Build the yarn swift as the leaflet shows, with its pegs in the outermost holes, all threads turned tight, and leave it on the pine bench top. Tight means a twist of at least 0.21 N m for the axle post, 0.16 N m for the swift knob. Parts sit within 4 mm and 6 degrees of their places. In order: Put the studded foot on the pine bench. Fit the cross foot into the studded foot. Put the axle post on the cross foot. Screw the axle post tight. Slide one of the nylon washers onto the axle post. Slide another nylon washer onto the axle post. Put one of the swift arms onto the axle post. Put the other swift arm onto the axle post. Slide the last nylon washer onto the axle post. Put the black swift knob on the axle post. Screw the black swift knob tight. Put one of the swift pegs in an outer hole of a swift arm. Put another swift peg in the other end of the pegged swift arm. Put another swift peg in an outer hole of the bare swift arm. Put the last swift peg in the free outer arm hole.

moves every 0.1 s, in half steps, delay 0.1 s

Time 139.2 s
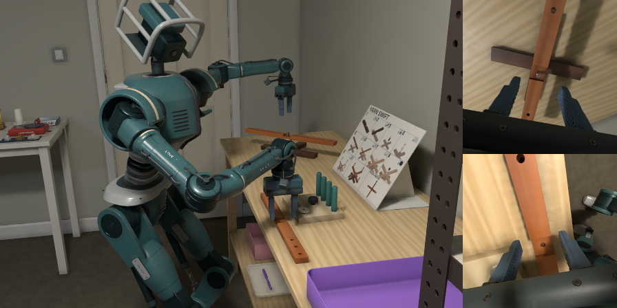C517 R534657574500600500401500485056e478614526 L557621764500600500559500581058e483570749

R497532511
R497542511
R499538503
R500526500
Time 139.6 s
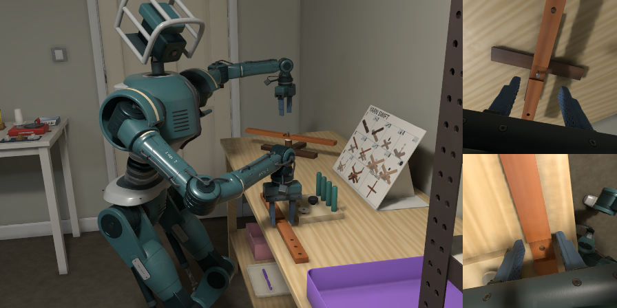C517 R533663576500600500401500485048e477617527 L557621764500600500559500581058e483570749

hold
hold
hold
R500500500500500500460
R500500500500500500460
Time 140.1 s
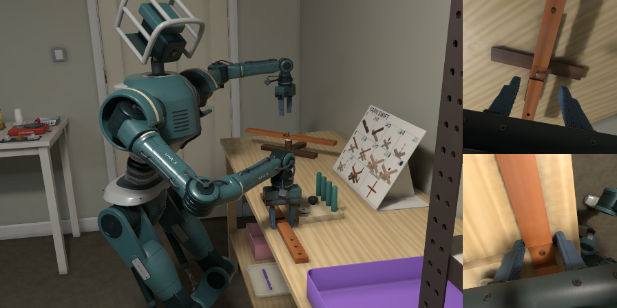C517 R533666576500600500401500485048e476618527 L557621764500600500559500581058e483570749

R500500500500500500460
R500500500500500500463
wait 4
R500496500
R500490500
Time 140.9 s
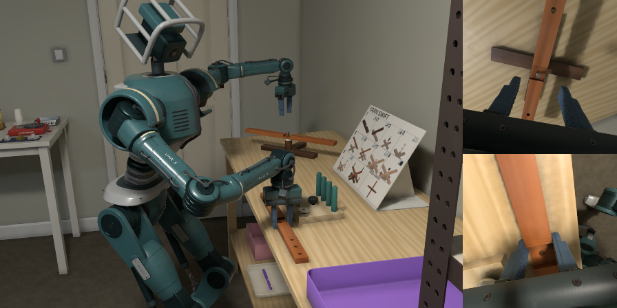C517 R533666576500600500401500485036e476618527 L557621764500600500559500581058e483570749

R500484500
R500478500 L503500496499502498510
R504458500 L514498475495508498500
R510438502500500496500 L527494448487516498500
